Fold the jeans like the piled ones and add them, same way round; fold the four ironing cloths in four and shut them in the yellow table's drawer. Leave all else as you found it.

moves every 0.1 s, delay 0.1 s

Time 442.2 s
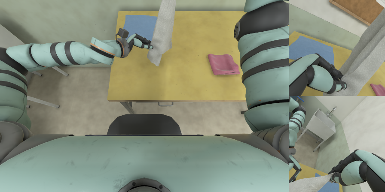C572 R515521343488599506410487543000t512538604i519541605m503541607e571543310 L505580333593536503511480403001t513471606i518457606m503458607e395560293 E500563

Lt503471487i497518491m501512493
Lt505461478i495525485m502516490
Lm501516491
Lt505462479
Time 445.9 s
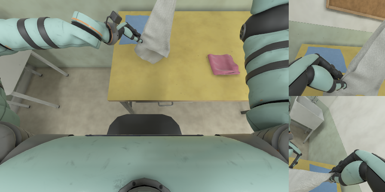C572 R520522346491599508425488565000t512538604i519541605m503541607e576543309 L493575338579561502511489401000t513470606i519459605m503459607e390541292 E500563

R508503503499512500500 L485486507502502513500
R509505503499512500500 L484484507502502513500
R509507503500512500500 L483483508502501513500
R509509503500512499500 L483482508502501514500
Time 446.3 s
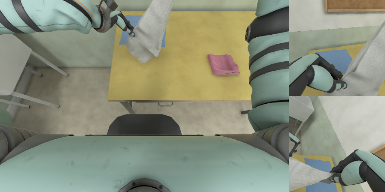C572 R524525349492599508438489578000t512538604i519541605m503540606e580543308 L485570341566575502510493401000t513470606i519459605m503459607e389531290 E500563

R508510502500512499500 L484480508502502514500
R508510502500512500500e503507499 L485480507502502513500
R506511503499512500500 L486480507502502513500
R503510503499512500500 L488480508502502513500
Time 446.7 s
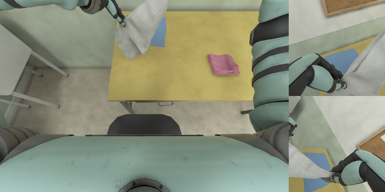C572 R528530350495599509454489588000t512538604i519541605m503540606e583545307 L477562345550587503508498400000t513470606i519459605m503459607e389522288 E500563

R501509502500512499500 L490481508502502513500
R501509502500512499500 L492482507502501512500
R500508503499511500500 L492483506503501512500
R499508502499511500500 L493484506503501512500
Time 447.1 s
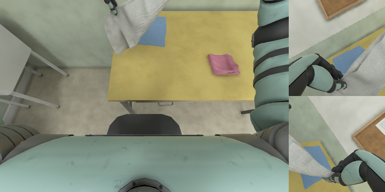C572 R529535352497600509471490595000t512538604i519541605m503540606e585545306 L472555349532595504506502400000t513470606i519459605m503459607e392515288 E500563

R499508502500511500500 L494484506502501511500
R499507502500510500500 L495484506502502511500
R499507502500509500500e495501502 L496485506502502510500
R499506502500509500500e495502502 L496486505502501510500
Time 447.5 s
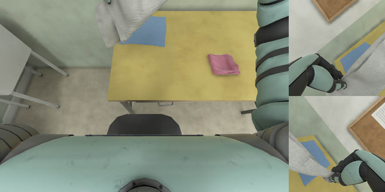C572 R528539354499600509487491599000t512538604i519541605m503540606e585544306 L468548352515599506502506400000t513470606i519459605m503459607e396510289 E500563

R498506501500509500500 L497487505502501509500
R498504501500507499500 L498488504501501508500
R499502500500504500500
L500497499501500501500
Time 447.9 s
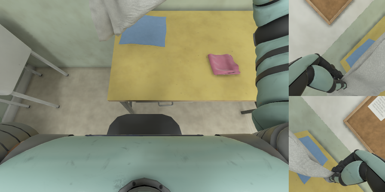C572 R527542355500600509499491600000t512538604i519541605m503540606e584543307 L466543355501600508500508400000t513470606i519459605m503459607e400507291 E500563

L500498499
hold
hold
hold
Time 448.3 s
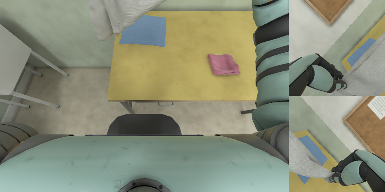C572 R527543355500600509501491600000t512538604i519541605m503540606e584543307 L466543355500600509499509400000t513470606i519459605m503459607e401507291 E500563

hold
hold
hold
hold
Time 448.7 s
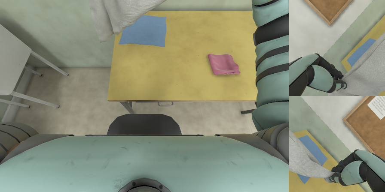C572 R527543355500600509501491600000t512538604i519541605m503540606e584543307 L466543355500600509499509400000t513470606i519459605m503459607e400507291 E500563

hold
hold
hold
hold
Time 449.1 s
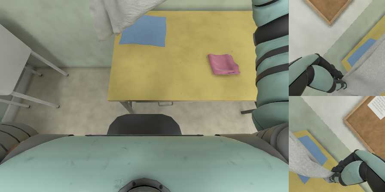C572 R527543355500600509500491600000t512538604i519541605m503540606e584543307 L466543355501600509500509400000t513470606i519459605m503459607e401507291 E500563

hold
hold
hold
hold
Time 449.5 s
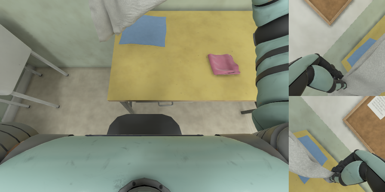C572 R527543355500600509501491600000t512538604i519541605m503540606e584543307 L466543355501600509500509400000t513470606i519459605m503459607e401507291 E500563

hold
hold
hold
hold
